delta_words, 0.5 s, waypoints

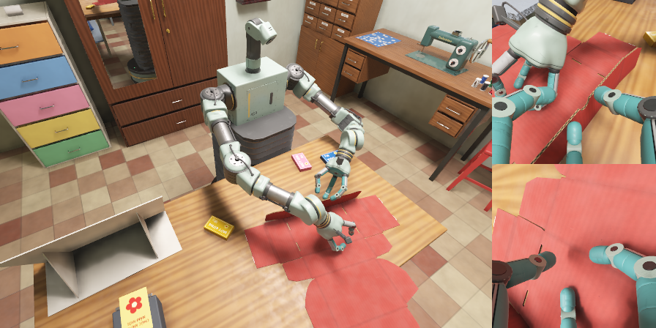R 355 857 478, 65 76 4, -76 65 -6, 48, tips 0 -31 145, 31 9 144, -31 9 144. L 301 770 599, -47 50 -73, -86 -43 26, 47, tips 0 33 146, 27 -16 146, -26 -14 146. Base. Camera 876, 0 71 70, 100 -1 0

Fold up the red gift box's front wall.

R up 40 near 4 tipnear 1 ccw 4 open 4t500498501i499508503m500509503 L right 14 up 33 away 39 tipaway 3 cw 20 tipright 18 open 4t500500500i502499500m496497500 B500500500
